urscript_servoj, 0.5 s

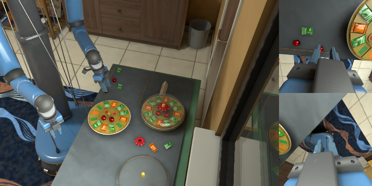R joints -5 5 104 0 -109 3, 460 -180 121, -1 0 -100, 5 -100 0, 23. L joints -14 -26 121 -10 -85 46, 314 200 67, 21 13 -97, 53 -85 0, 34. Torso joints 745. Base. Camera 1272 -319 1211, -52 42 -74, 62 78 0
servoj([-0.0926, 0.0936, 1.8073, 0.0014, -1.9060, 0.0458]) # right
rq_move(192) # right
servoj([-0.2359, -0.4600, 2.1182, -0.1797, -1.4809, 0.8005]) # left
rq_move(162) # left
set_torso([0.745])
set_base([0.000, 0.000, 0.0000])

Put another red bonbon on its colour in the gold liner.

servoj([-0.0935, 0.0919, 1.8103, 0.0007, -1.9066, 0.0465]) # right
servoj([-0.2348, -0.5135, 2.1168, -0.1991, -1.4336, 0.8705]) # left
